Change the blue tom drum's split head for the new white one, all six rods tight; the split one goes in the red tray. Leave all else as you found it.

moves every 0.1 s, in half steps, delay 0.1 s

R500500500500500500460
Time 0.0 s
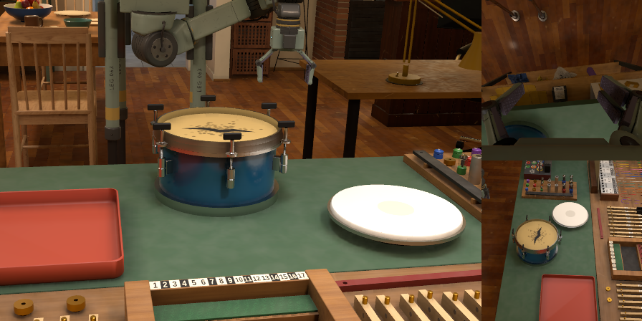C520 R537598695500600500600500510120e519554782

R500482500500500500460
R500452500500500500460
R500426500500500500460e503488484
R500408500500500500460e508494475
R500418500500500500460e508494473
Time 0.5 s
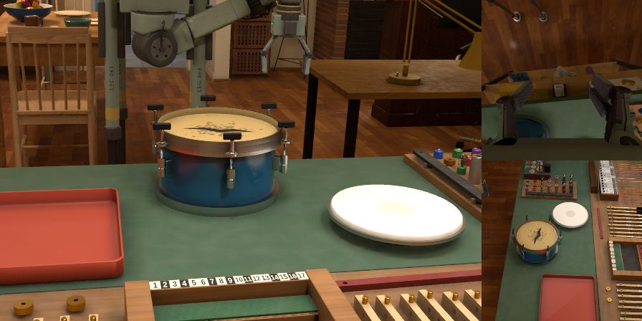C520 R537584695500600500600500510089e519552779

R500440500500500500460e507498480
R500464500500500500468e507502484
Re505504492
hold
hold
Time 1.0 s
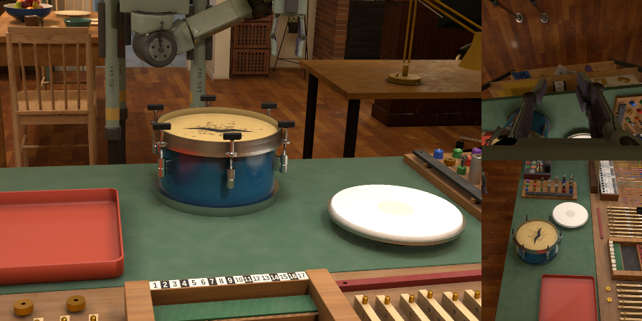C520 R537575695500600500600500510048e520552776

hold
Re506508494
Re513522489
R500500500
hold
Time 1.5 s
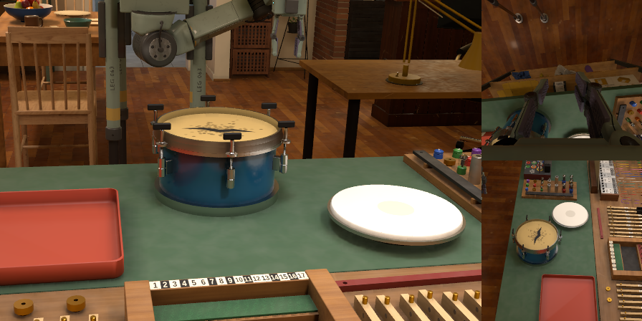C520 R537576695500600499600500510048e522555775

hold
B502501501
R500500500 B510507504
B521514508
B532522512
B542529516
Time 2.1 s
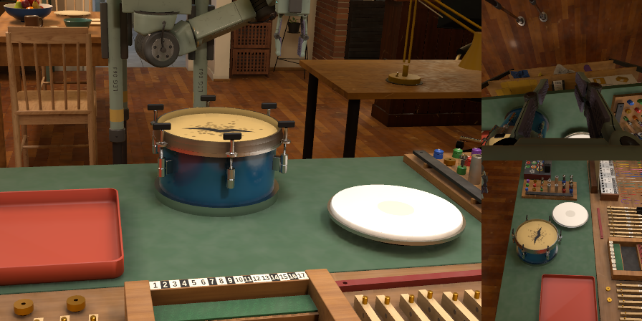C520 R542575692500600499599500511048e528555770

B548534519
B551536521
B551536520
B549534519
B544531517
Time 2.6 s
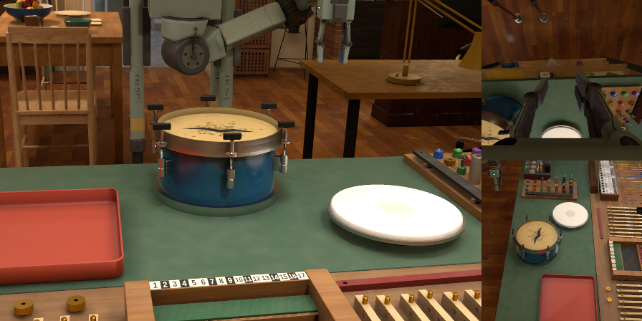C520 R571575676500600499598500518048e551555752

B536525514
B525518510
B513509506
hold
hold
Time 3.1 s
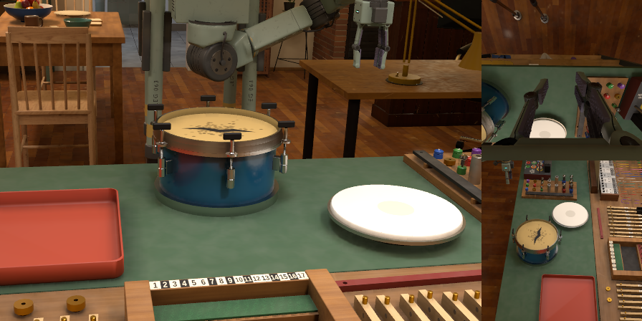C520 R587576668500600500598500522048e562555745

hold
hold
hold
hold
R485496481500518500500e494478494
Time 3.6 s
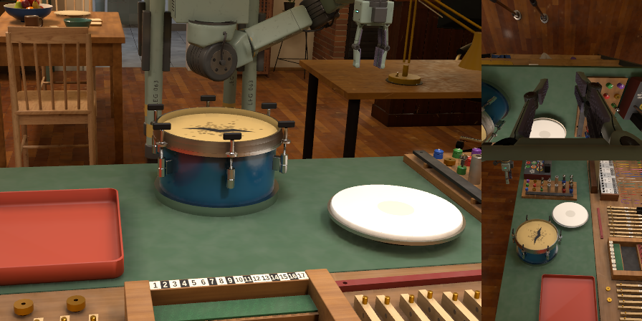C520 R587575668500600500598500522048e562555746

R467492460500538500500e497470480
R450488439500558500500e507476461
R441486430500570500500e515484447
R439486424500574500500e520488437
R437484422500576500500e523496428
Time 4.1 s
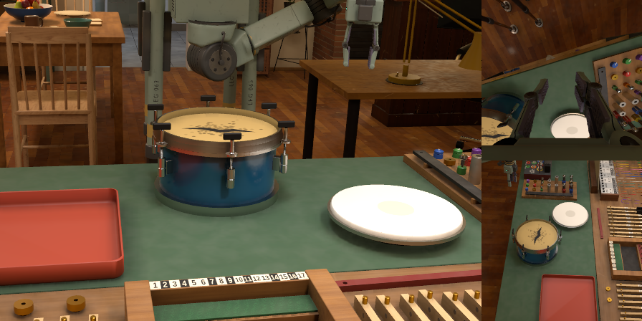C520 R576573655500600500597500477048e564549735

R437486422498576500500e523502422
R437486422498576500500e521504416
R437484422500576500500e516502411
R437486424500574500500e504490416
R443488432500566500500e497486426
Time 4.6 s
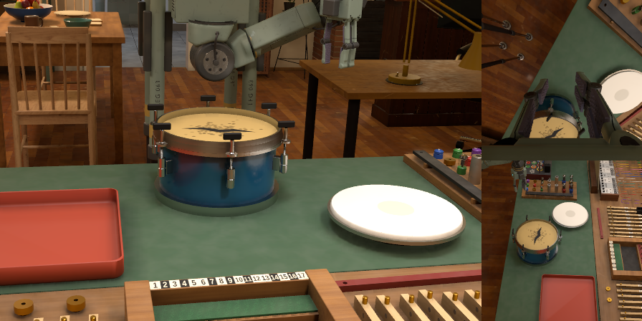C520 R559569634500600500559500419048e568548712

R450488441498558500500e498492432
R463490454498544500500
R476494470498530500500
R487498485500516500500
hold
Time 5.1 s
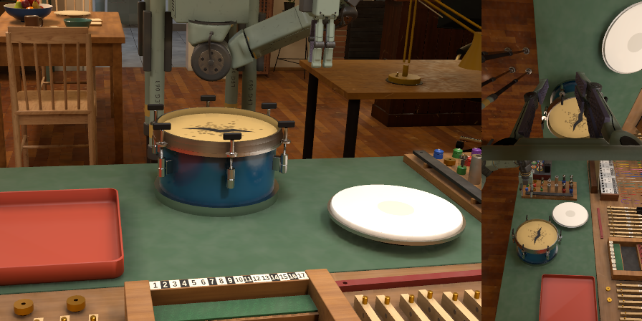C520 R548566622500600500521500402048e568547699

hold
hold
hold
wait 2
R480514493500500500478
R457532489e501504490
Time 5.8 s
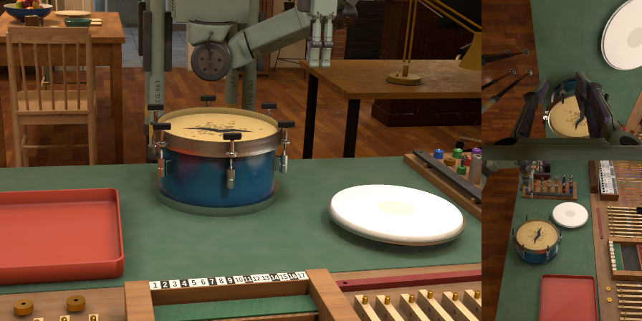C520 R547567621500600500521500402047e568548699

R435548482e501506484
R423556481e500508476
R421556481e500510472
R431550483e498506472
R447538487
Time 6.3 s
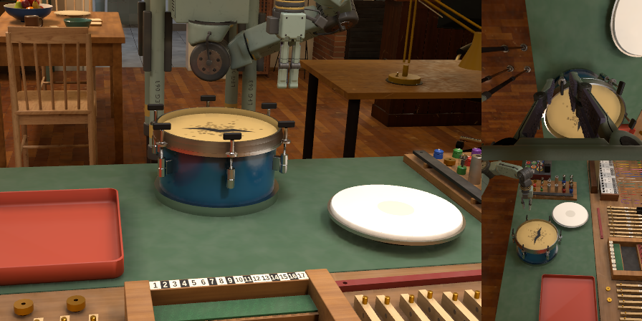C520 R528581617501600500521500402026e568549693

R465526490
R484512495
R494504498
hold
hold
hold
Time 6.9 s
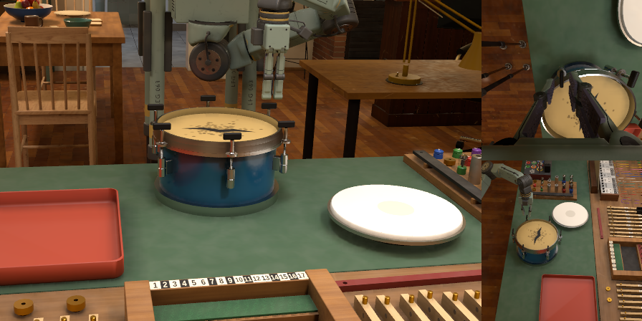C520 R524584616500600500521500402026e567550690

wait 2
R500518500500500500497
R500534500500500500497
R500538500
R500530500e504510504
R500518500
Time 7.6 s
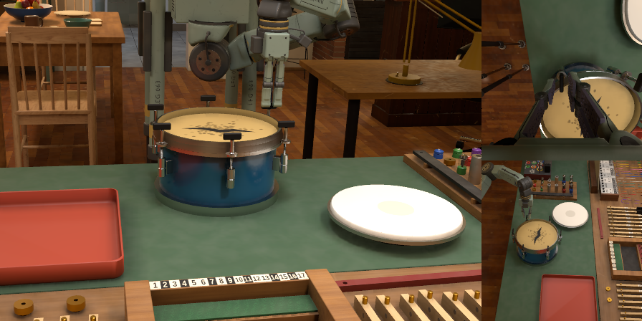C520 R523591616500600500521500402023e569553690

R500506500
hold
R500500500500500500477
hold
hold
hold
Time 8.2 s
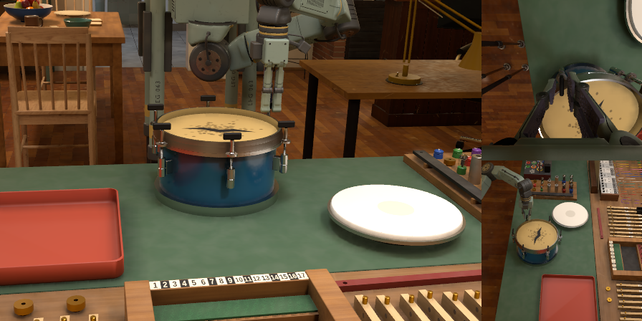C520 R523592616500600500521500402013e569553690

hold
hold
hold
hold
R500500500500494500500
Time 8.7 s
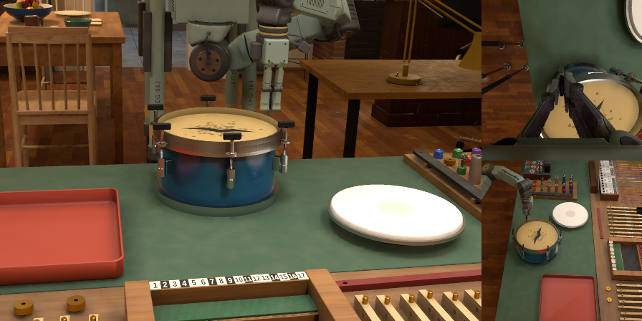C520 R523592616500600500521500402007e569553690

R500500500500456500500
R500500500500412500500e487458521
R500500500498390500500e491472515
R500500500498390500500
R500500500500432500500
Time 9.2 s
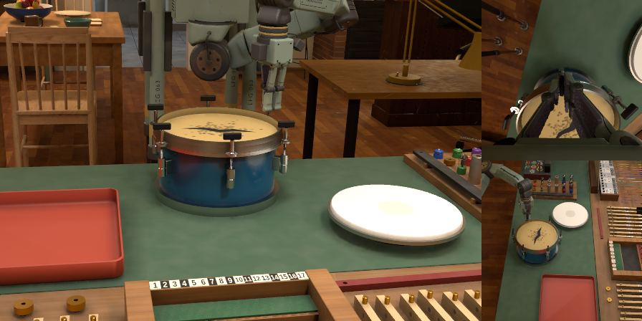C520 R523592616500600499573499431007e567548693

hold
hold
hold
R500500500500454500500e506512496
R500500500500408500500e506514496
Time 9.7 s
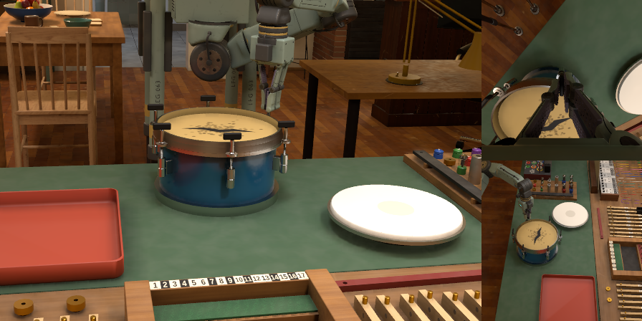C520 R523592616500600500587500450007e567547693

R500500500500388502500e500500502
R500500500498386502500e500500502
R500500500498388500500e504508498
R500500500500388500500e502504500
R500500500498388500500e502504500
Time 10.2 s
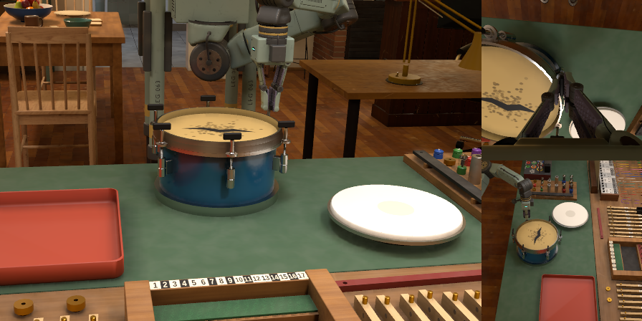C520 R523592616500600500589500546007e567548693

R500500500498392500500
R502500500500432500500
hold
hold
hold
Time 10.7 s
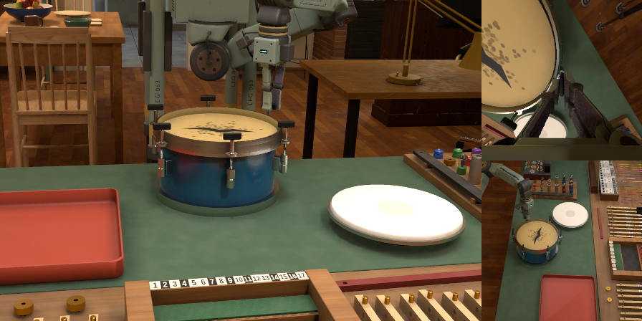C520 R523592616500600500546500589007e566546694

R500500500500500500540
R500500500500500500540
R500500500500500500540
hold
hold
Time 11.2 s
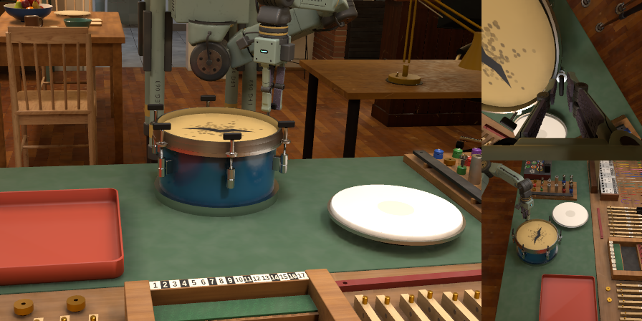C520 R523592616500600500546500589026e567546694

hold
hold
hold
R514500499498504500500
R536500500500508500500
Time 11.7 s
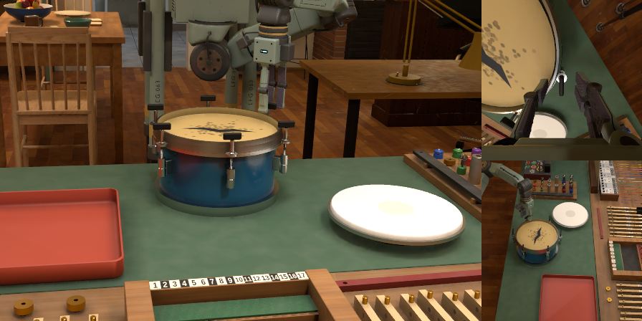C520 R524592616500600500546500589048e567547694

R544500505500512500500
R533500514500514500500
R524500526500514500500
R524500534500512500500
R518500537500514500500
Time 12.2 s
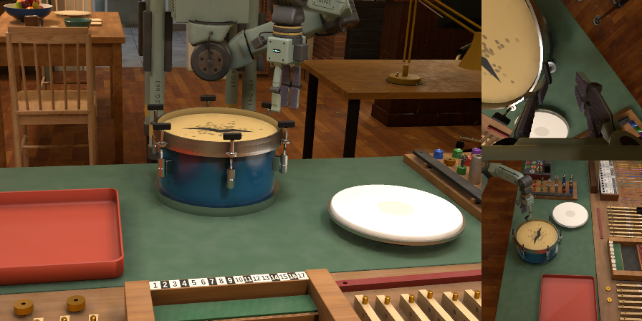C520 R532592619500600499556501583048e570551701

R502500528500514498500
R479500523502514500500
R460502531502514500500
R457502523502514500500
R468500500500514500500e495492484
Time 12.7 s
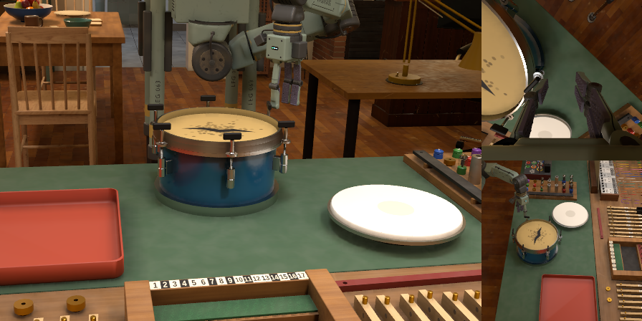C520 R529592627500600499566500575048e571553704

R476500478500514500500
R474500466500512500500
R479500461500512500500
R496500466500514502500
R520500467500514502500
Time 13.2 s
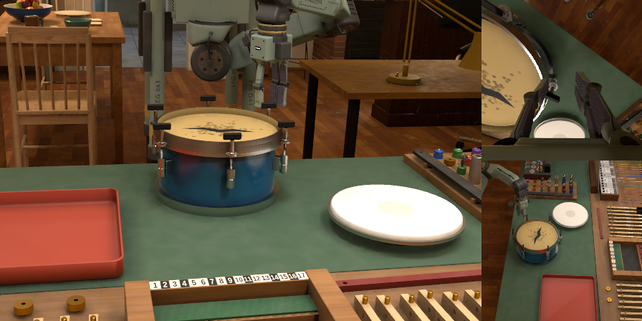C520 R523592621501600500574500567048e569552695

R539500455500514500500
R544500461498512498500
R535500488498512500500
R531498512500512500500e507508522
R538498524500514498500e508508532
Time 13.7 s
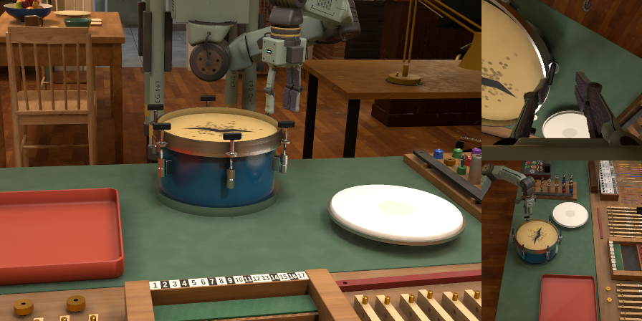C520 R531592614499600499582501557048e570556693

R530500526500514498500e508510532
R512502525500514500500e506510524
R492500531500514500500
R477500544500514500500e502498532
R469500540500514500500e496482530
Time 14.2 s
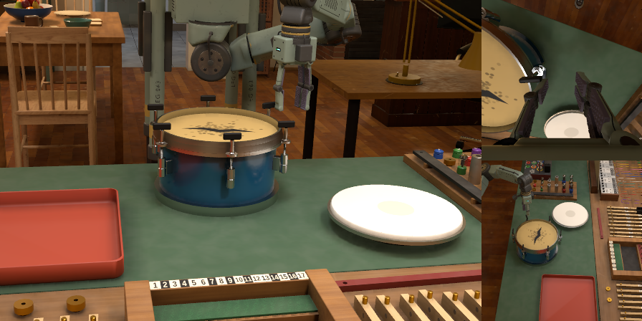C520 R535592621500600499588501547048e572557701

R469500514500514500500e491472511
R469500488502514500500e489474483
R462500476502514500500
R468500472500512500500
R484500471500512500500
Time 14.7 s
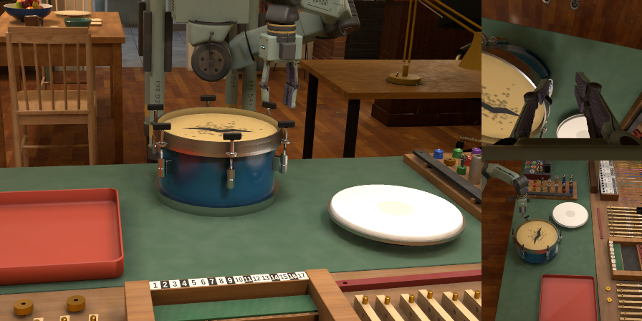C520 R526592622500600500594500535048e570552697

R505500462500514500500
R518500445500514500500
R525500448498512500500
R526500474498512500500
R532500500498514500500e505506514
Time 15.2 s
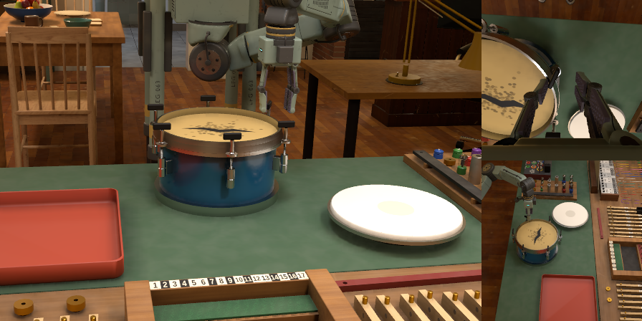C520 R528592611500600500597500524048e569555689

R545500509500514500500
R539500513500512500500
R521500519500512500500
R504500532500514498500
R495500550500514498500e505498544
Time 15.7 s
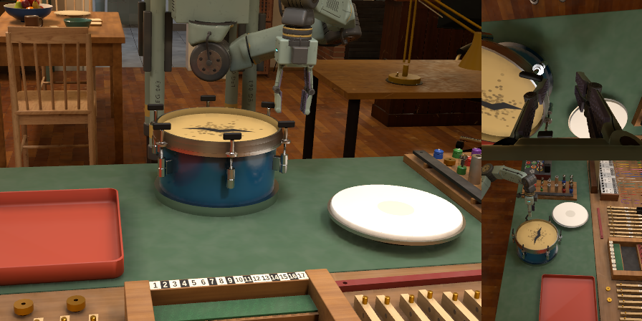C520 R536592614500600499599501512048e571557695

R487500549500514500500e499484546
R479498523500514500500e493476522
R468500500502514500500e491478493
R455502493502514500500e493484478
R459500493500510500500
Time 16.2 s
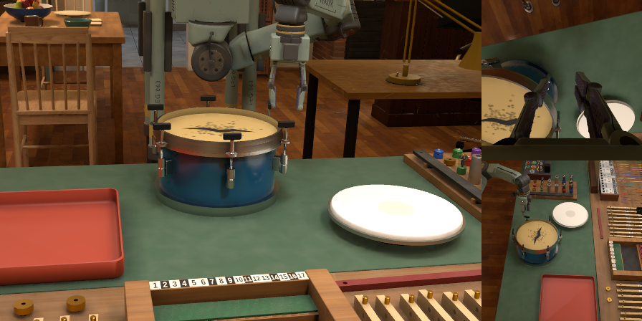C520 R531592621500600500600500499048e570553699

hold
R496500498
hold
hold
R497500488500506500500
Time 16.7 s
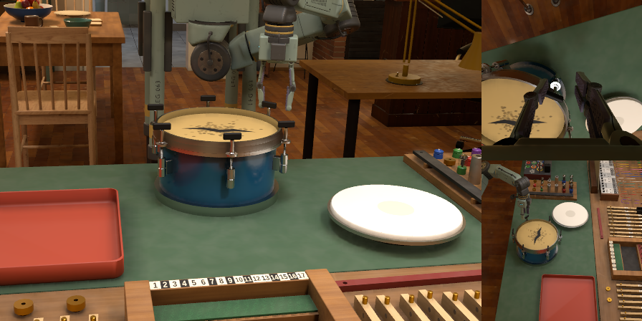C520 R527592621500600500600500496048e570553697

R496500472500512500500
R495500450500514500500
R498500438500512500500
R511500455
R525500480498504500500
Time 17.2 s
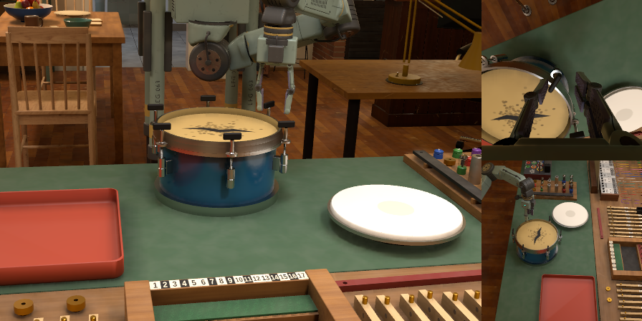C520 R526592610500600500599500486048e568554687

R542500495e505504514
R548500499e505502520
R537500510
R520500525
R509500546
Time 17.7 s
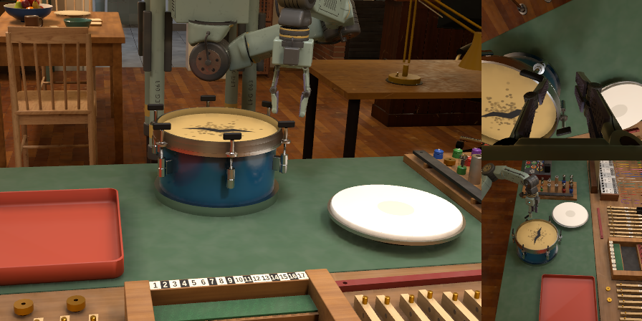C520 R535592610500600499599500485048e570555692

R504500558
R491500547
R475500522
R460500507502500500500e493486492
R452500501e491482485
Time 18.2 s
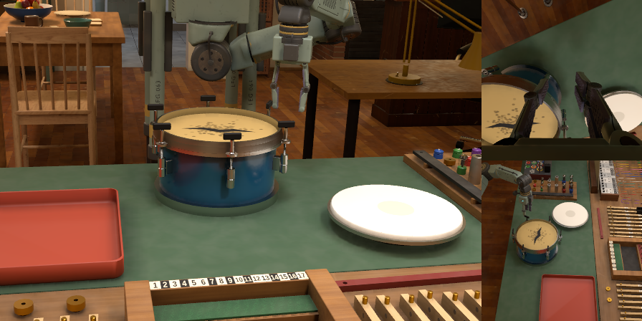C520 R533592620500600499599500485048e571555698

R454500501
R464500498500502500500
R480498493500516500500
R491496485500534500500
R492494476500546500500
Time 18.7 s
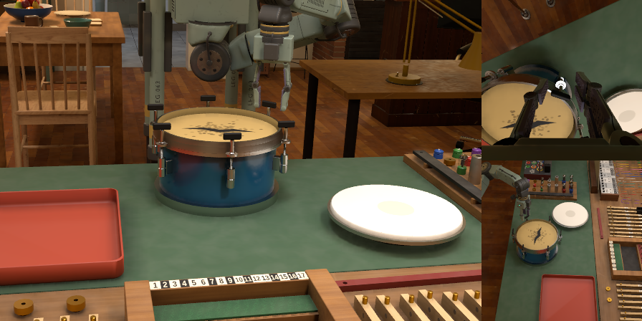C520 R524592619501600499597499478048e570555693

R492494474500550500500e498512466
R495494480500540500500
R495496486500528500500
R497498492500514500500
hold
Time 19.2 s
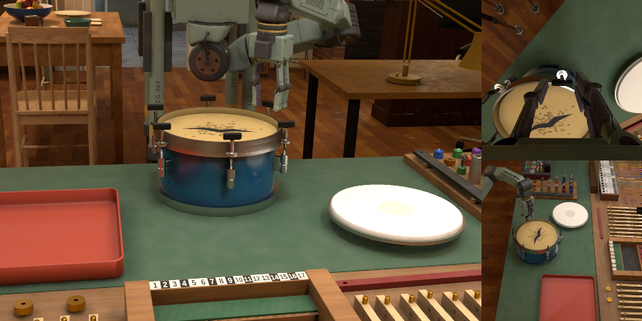C520 R522590614500600500584500446048e569557686

hold
R500500502500500500500
hold
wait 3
R500500500500496500500
R500500500500492500483
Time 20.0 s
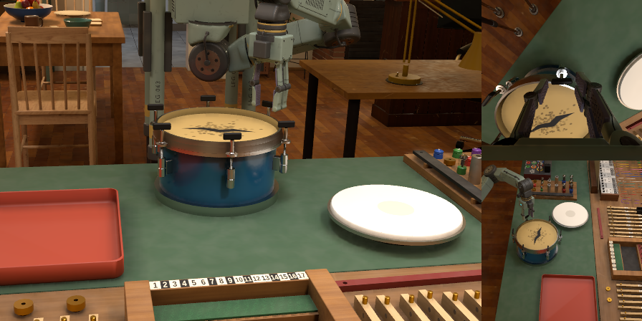C520 R522590614500600500584500446048e569557686

hold
hold
hold
hold
hold
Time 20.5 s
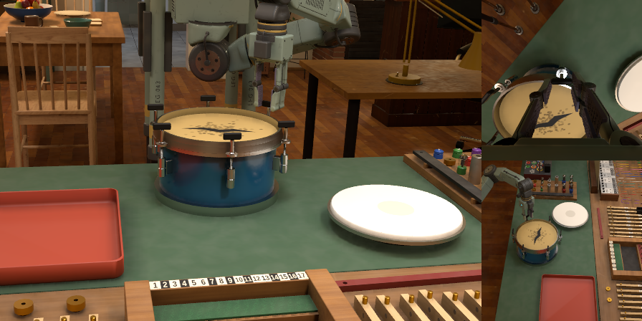C520 R522590614500600500585500448035e569557686

R500500500500492500500
R502500500500454500500e495478512
R506500500500414500500
R506500500500394500500e486450527
R506500500500390500500
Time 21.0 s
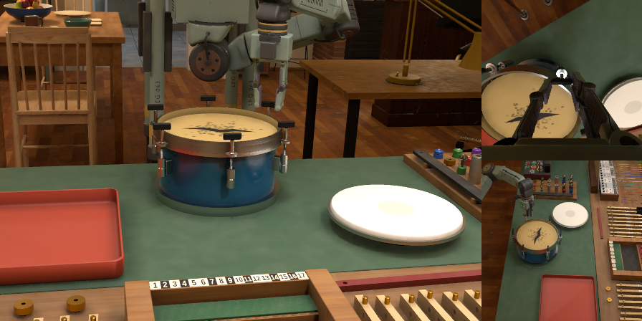C520 R523590614500600500600500497035e568550690

R506500502500390500500e493476516
R506500504500390502500e499492510
R506500504500390502500e501498508
R504500506500388500500e502502506
R504498506500390500500e501498508
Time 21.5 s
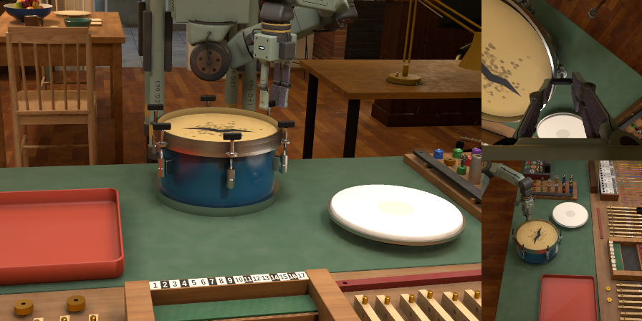C520 R525590615500600500557500582035e567547693

R502498506500388500500e502502506
R500494506500390500500e498496506
R500492506500398500500e500500504
R500492504500434500500e500500502
hold
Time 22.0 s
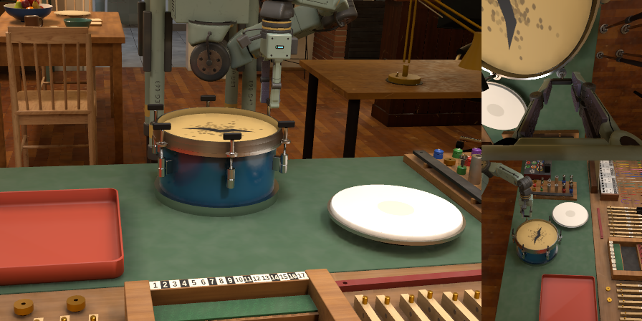C520 R525589616500600500473500596035e567547694

R500498500500496500500
hold
R500496500
R500476500
R500454500
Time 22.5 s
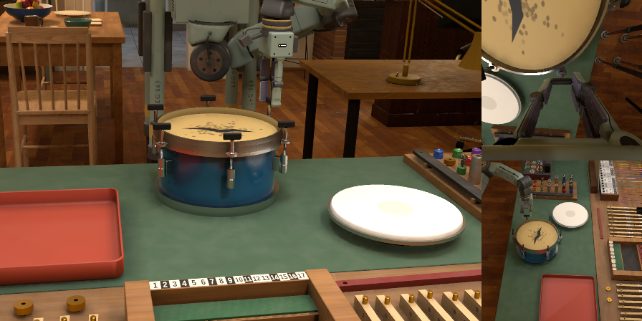C520 R525587616500600500471500596035e566546694

R500442500
R502444502
R513460515
R528478528500504500500e510512523
R545500537500526500500
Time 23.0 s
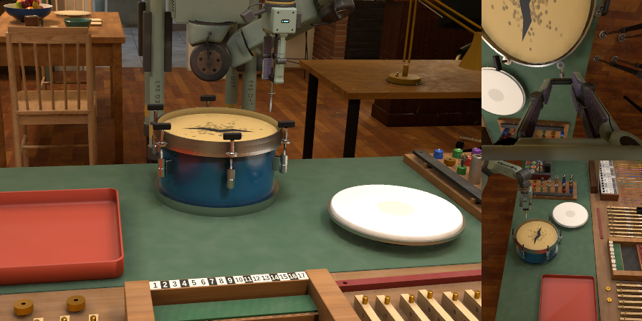C520 R528575619500600499472501596035e565543696

R553516539500552500500e528552532
R552526533502576500500e521536541
R550530527502592498500e513522541
R547530521500600498500e509516542
R545530519500598500500e505512540
